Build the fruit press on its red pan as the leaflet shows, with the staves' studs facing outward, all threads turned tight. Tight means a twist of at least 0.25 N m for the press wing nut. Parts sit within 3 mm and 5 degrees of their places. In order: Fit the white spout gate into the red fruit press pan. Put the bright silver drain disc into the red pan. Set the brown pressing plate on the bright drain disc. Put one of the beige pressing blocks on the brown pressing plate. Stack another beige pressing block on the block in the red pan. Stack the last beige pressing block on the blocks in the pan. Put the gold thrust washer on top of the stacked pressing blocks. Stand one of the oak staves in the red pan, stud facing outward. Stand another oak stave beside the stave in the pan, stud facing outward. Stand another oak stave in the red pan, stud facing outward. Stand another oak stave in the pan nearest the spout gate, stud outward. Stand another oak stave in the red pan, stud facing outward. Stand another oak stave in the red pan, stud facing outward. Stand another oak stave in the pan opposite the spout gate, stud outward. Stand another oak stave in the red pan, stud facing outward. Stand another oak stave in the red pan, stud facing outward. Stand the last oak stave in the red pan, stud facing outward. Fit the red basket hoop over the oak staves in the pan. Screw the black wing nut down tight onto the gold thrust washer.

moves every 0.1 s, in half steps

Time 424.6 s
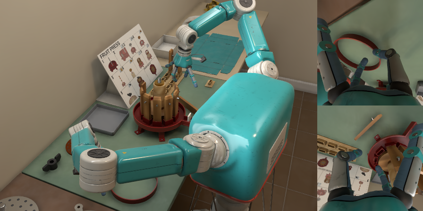C536 R525695576494599508424501435047t500467624i596500609m500528624r406500611e592624607 L455730461533594499406533502020t500517623i596500608m500484623r407500611e462656398

R587570481471512478500r498500498
R569574485476510478500r498500498
R550568488480508482500t500500499m500501500
R528550495488504489500t500501500r498500498e495522513
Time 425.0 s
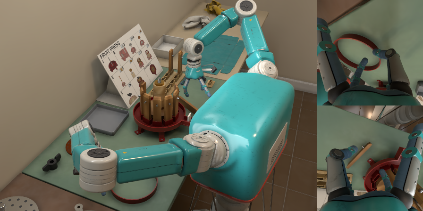C536 R543713571511598485419500442076t500455623i597500608m500545623r408500612e596633614 L455730461534594499406534502020t500517623i596500608m500484623r407500611e462656398

R513532498496502495500r496500496
hold
hold
hold
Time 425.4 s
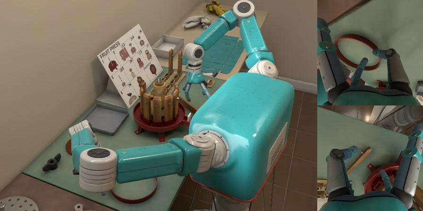C536 R545717571513598483418501443075t500456623i597500608m500544624r408500612e595634614 L455730461533594499406533502020t500517623i596500608m500484623r407500611e462656398

R500498500t500514500i502500498m500487500r501500501
Rt500522500m500487501r510500507
Ri502500498m500487501r508500506
Ri502500498m500487500r521500511
